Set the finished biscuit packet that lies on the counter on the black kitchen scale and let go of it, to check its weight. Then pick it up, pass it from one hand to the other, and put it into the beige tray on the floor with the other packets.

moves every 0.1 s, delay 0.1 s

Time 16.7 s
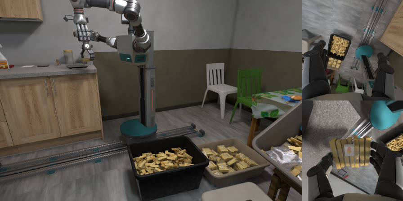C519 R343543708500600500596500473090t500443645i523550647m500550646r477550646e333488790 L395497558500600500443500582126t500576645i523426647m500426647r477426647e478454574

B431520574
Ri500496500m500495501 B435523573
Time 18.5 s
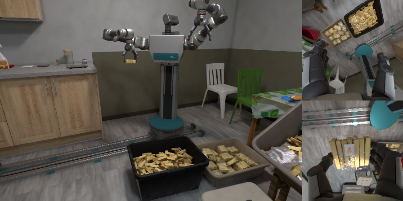C519 R453543663500600500592500538090t500443645i523550647m500550647r477550646e394488721 L587497578500600500404500529126t500576645i523426647m500426647r477426647e641454642

hold
hold
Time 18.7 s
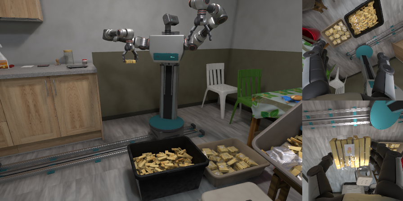C519 R453543663500600500592500538090t500443645i523550647m500550647r477550646e394488721 L586497577500600500404500529126t500576645i523426647m500426647r477426647e641454642

hold
hold
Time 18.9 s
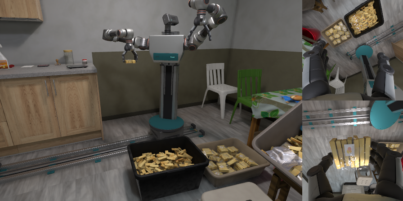C519 R453543663500600500592500538090t500443645i523550647m500550647r477550646e394488721 L586497577500600500404500529126t500576645i523426647m500426647r477426647e641454641

hold
hold
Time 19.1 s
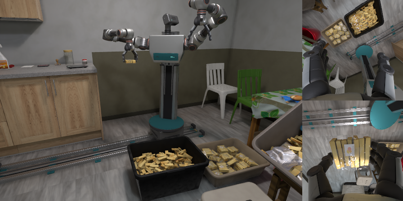C519 R453543663500600500592500538090t500443645i523550647m500550647r477550646e394488721 L587497577500600500404500529126t500576645i523426647m500426647r477426647e641454642

hold
R501500500 L500501501t500499500i500501500m500501500r500501500
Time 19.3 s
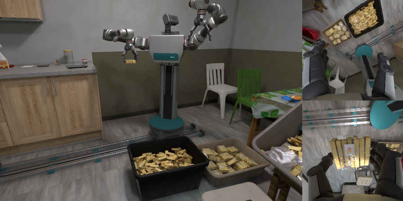C519 R453543663500600500592500538090t500443645i523550647m500550647r477550646e394488721 L586497577500600500404500529126t500576645i523426647m500426647r477426647e641454642

R506502497500500499500 L497506504t500495500i500505500m500505500r500505500
R512504493499500498500 L494511507501499501500
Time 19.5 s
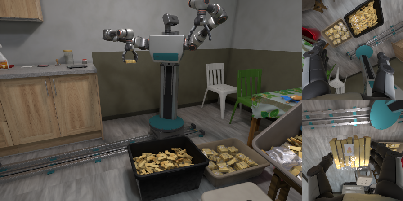C519 R453543663500600500592500538090t500443645i523550647m500550647r477550646e394488721 L586497577500600500404500529126t500575645i523426647m500426647r477426647e641454642

R518506490498500495500 L491517511503498504500t500495500i500505500m500505500r500505500
R522507488497500491500 L489522514505496506500t500496500i500504500m500504500r500504500
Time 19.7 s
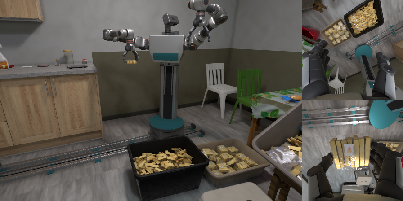C519 R456544661501600500592499538090t500443645i523550647m500550647r477550646e395488719 L585499579499600500404499529124t500572645i523430647m500430647r477430647e642454642

R523508488495499486500 L488523514507495508500t500496500i500504500m500504500r500504500
R522508488494499483500 L488522514508494510500t500499500i500501500m500501500r500501500
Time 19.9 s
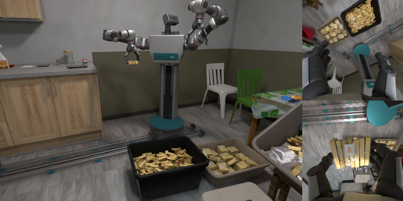C519 R461546659507600498592494538090t500443645i523550647m500550647r477550646e395489716 L583504582495600504404494526119t500569645i523433647m500433647r477433647e644456641

R520508489493499482500 L489521514509493511500t500491502i500504501m500504501r500504501
R520508489493500482500 L490521513509493511500t500499500i500499500m500499500r500499500e512512499
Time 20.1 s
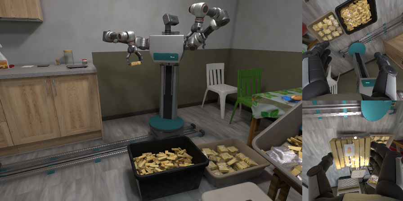C519 R466548656520598494590484540090t500443645i523550647m500550647r477550646e394493717 L580509585488599509403486521115t500567645i523435647m500435647r477435647e647459640

R521507488493500481500 L490521513509493511500t500494502i500504501m500504501r500504501
R521508488493499481500 L489521513509493511500t500502498i500499499m500499499r500499499
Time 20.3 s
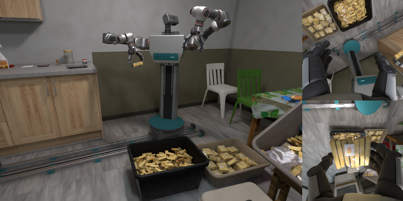C519 R471549653532594489588475541090t500443645i523550647m500550647r477550646e393497719 L577514588479597515404477515111t500564646i523436647m500436647r477436647e649462640

R520508488493499481500e495519509 L490521513509493511500t500497500i500501500m500501500r500501500
R520508488493500482500 L490521513509493511500t500503498i500498499m500498499r500498499
